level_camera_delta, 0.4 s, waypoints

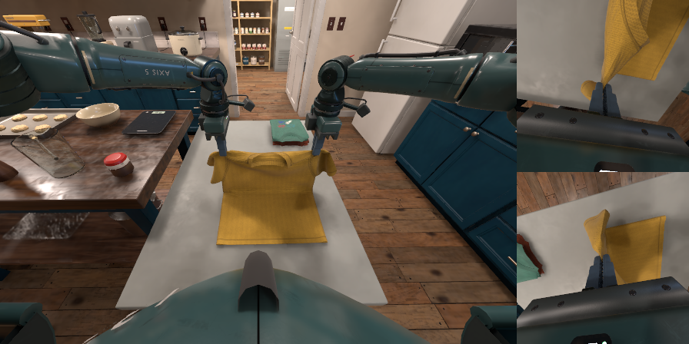R 175 316 422, 2 100 1, 2 1 -100, 3. L -106 315 418, 0 100 0, 1 0 -100, 4. Base. Head 0 44. Camera 1302, 0 69 72, 100 0 0

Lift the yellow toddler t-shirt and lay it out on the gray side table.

R499628574500500500497 L497628574500500500496 B500500500 E500501
